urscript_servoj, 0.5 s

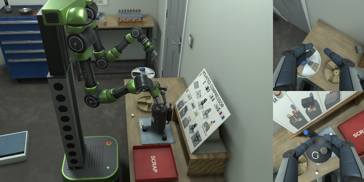R joints 22 0 126 45 -90 100, 535 -307 1062, 48 -10 -87, -43 -89 -13, 27, tips 0 -23 147, 12 21 147, -12 21 146. L joints -4 4 133 20 -91 118, 543 191 1118, 47 24 -85, 46 -89 0, 29, tips 0 23 146, 12 -22 146, -12 -22 147. Torso joints 710. Base. Camera 284 -1480 2017, 6 81 -59, 100 -7 1
servoj([0.3817, 0.0071, 2.1912, 0.7778, -1.5773, 1.7468]) # right
rq_move(200) # right
set_thumb([0.000, -0.023, 0.147]) # right
set_index([0.012, 0.021, 0.147]) # right
set_middle([-0.012, 0.021, 0.146]) # right
servoj([-0.0646, 0.0735, 2.3267, 0.3464, -1.5892, 2.0649]) # left
rq_move(197) # left
set_thumb([0.000, 0.023, 0.146]) # left
set_index([0.012, -0.022, 0.146]) # left
set_middle([-0.012, -0.022, 0.147]) # left
set_torso([0.710])
set_base([0.000, 0.000, 0.0000])

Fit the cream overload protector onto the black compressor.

servoj([0.2371, 0.0544, 2.2122, 0.5269, -1.6065, 1.8738]) # right
set_thumb([0.000, -0.023, 0.145]) # right
set_index([0.012, 0.020, 0.147]) # right
servoj([-0.0646, 0.0724, 2.3287, 0.3464, -1.5896, 2.0651]) # left
rq_move(196) # left
set_thumb([0.000, 0.024, 0.146]) # left
set_index([0.012, -0.023, 0.146]) # left
